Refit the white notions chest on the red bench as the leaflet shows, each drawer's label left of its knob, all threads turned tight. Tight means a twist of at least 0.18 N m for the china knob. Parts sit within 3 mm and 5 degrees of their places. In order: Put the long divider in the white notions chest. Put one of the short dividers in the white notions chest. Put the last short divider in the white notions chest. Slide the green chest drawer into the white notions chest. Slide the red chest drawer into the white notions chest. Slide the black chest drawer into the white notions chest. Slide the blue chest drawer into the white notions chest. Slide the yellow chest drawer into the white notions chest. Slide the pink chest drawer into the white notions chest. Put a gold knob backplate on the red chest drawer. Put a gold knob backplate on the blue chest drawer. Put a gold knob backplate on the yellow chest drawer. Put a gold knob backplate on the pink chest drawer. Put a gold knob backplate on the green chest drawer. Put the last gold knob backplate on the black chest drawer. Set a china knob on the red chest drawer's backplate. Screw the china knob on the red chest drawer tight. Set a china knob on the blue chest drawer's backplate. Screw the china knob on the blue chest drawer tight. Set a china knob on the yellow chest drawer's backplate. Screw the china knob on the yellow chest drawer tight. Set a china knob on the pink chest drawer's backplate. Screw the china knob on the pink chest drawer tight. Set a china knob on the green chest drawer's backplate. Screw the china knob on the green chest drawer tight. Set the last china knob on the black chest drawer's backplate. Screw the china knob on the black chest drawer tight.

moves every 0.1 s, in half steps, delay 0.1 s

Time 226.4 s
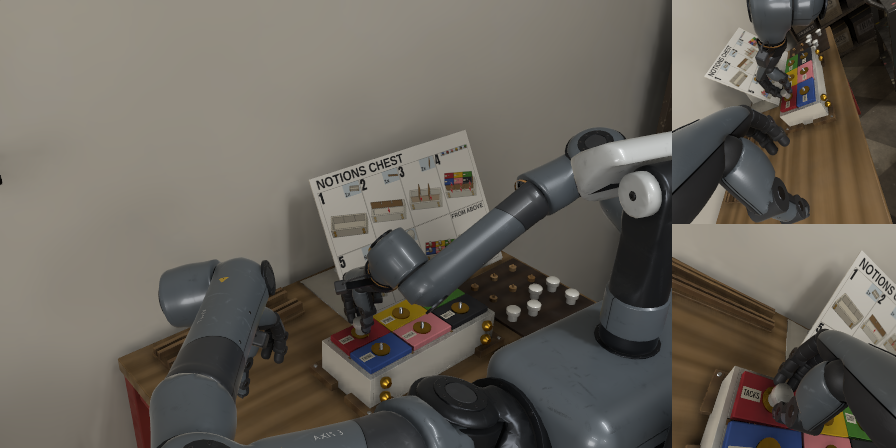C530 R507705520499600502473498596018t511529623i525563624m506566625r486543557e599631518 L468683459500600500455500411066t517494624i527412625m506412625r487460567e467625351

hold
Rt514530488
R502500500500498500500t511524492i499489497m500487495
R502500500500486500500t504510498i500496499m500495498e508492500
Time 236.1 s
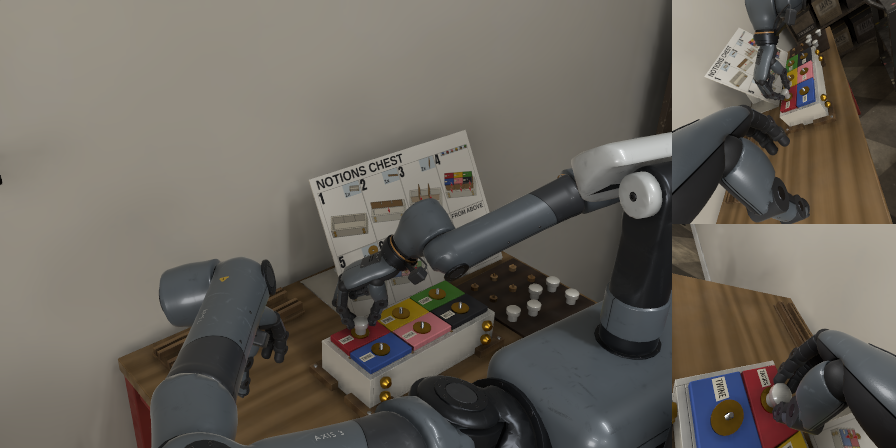C530 R508705521500600502403499523018t510529623i525563625m506564624r486543557e619636521 L468683459500600500455500411066t517494624i527412625m506412625r487460567e467625351

hold
R502502502
hold
Rt518532487
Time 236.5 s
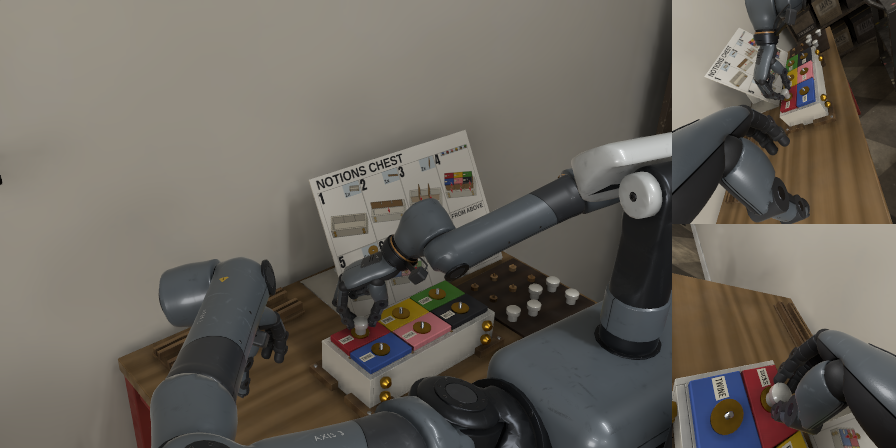C530 R508705521500600502403499523018t512529623i525563625m506564624r486543557e619636521 L468683459500600500455500411066t517494624i527412625m506412625r487460567e467625351

R502502500500498500500t511520494i499491497m500490496
R502502500500484500500t502504500i500498500m500498500
R502502500500472498500t498499500i500501500m500501500
R502502498500466498500t499499500i500501500m500501500
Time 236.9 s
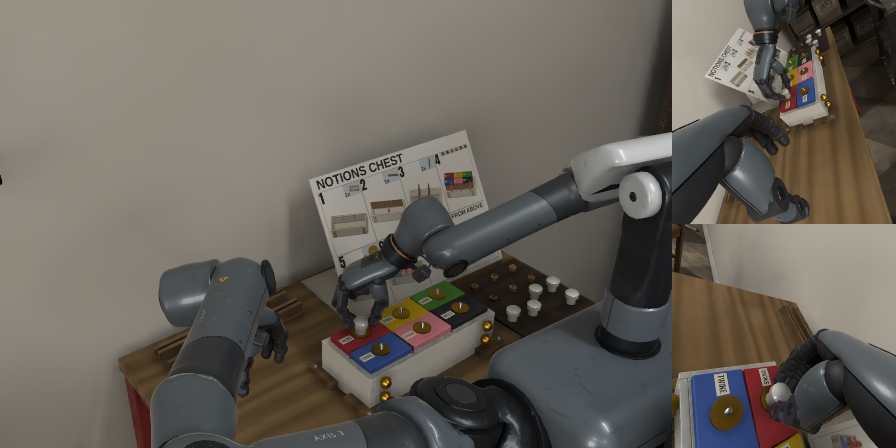C530 R508705521500600502401500513020t514528624i525565625m506564625r486543557e619636521 L468683459500600500455500411066t517494624i527412625m506412625r487460567e467625351

R500502498500470500500t499499499i500501499m500502499
R500502498500484500500t499498500i500502500m500502500
Rt501493499i501507500m500508500r500499503
Rt502494500m500508500r500499505
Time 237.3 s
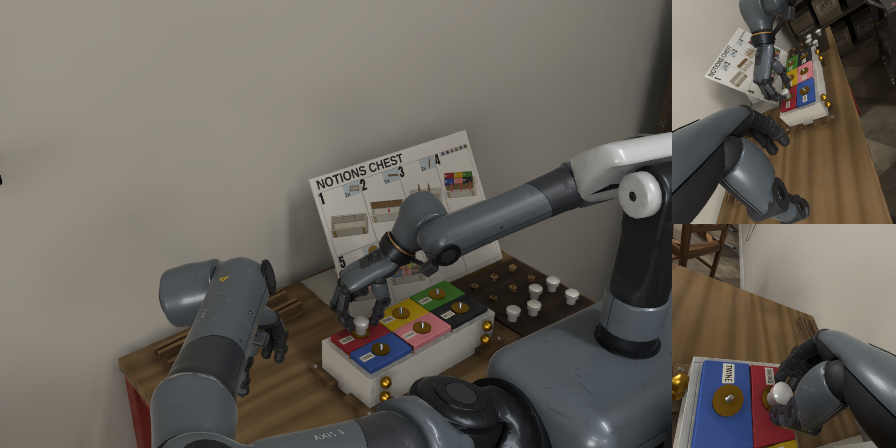C530 R508706521500600502400500496025t513525624i525567625m506567624r486543557e618635520 L468683459500600500455500411066t517494624i527412625m506412625r487460567e467625351

R498498500t503497500i500503500m500505500r500499505
R500488500t503499500i500502500r500499505
R504458502t502498500i500503500m500502500r500499505
R522444511500498500500r500499504e526470493
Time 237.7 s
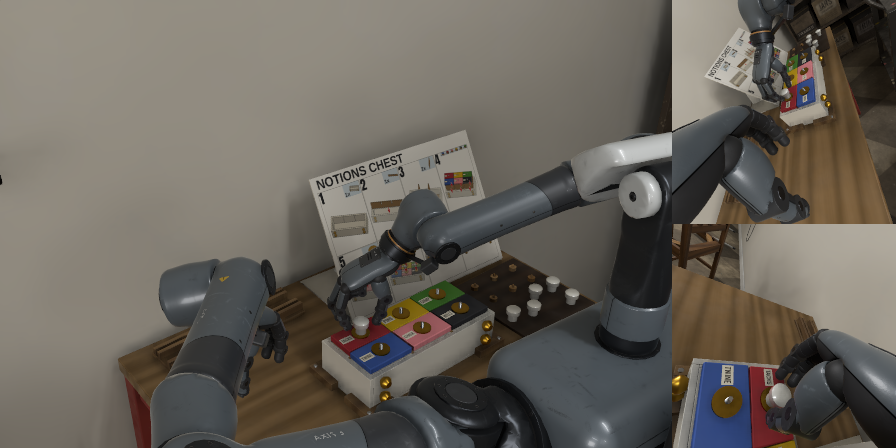C530 R509704521500600502400500497036t516521623i526573625m506574625r487541563e618634520 L468683459500600500455500411066t517494624i527412625m506412625r487460567e467625351

R555458524500496500500e554474490
R583480537500496500500e576486486 L502500500
R593492543500496500500
R593498545500496500500
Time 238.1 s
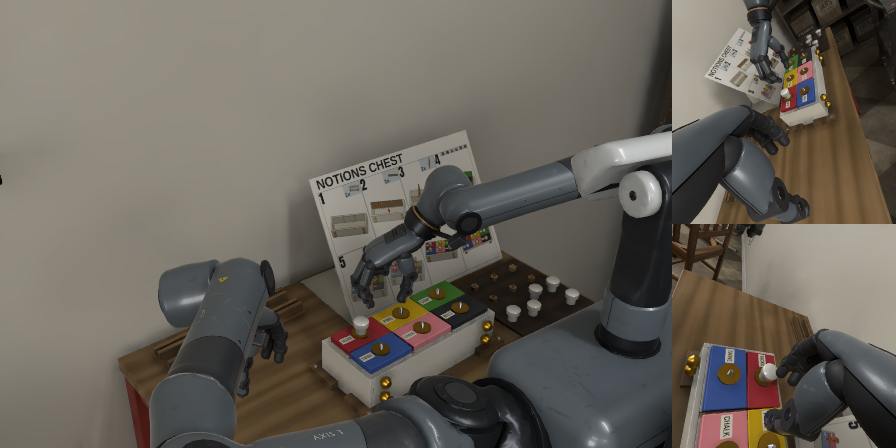C530 R522696526500600502400500494040t517519623i526575625m506575625r487540566e630630518 L468683459500600500455500411066t517494624i527412625m506412625r487460567e467625351

R591500543500494498500
R591500541500494498500
R593500543498496498500
R591500543498496498500e555492468
